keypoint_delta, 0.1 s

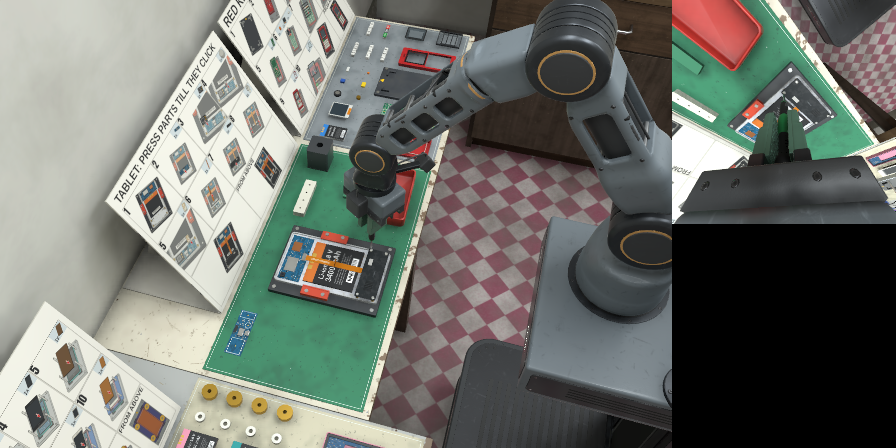R 51 1008 771, -1 100 0, 65 0 -76, 13. Base. Camera 1121, -1 80 60, 100 1 0

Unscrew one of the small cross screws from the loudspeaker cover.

R500500500504500495496500504 B500500500
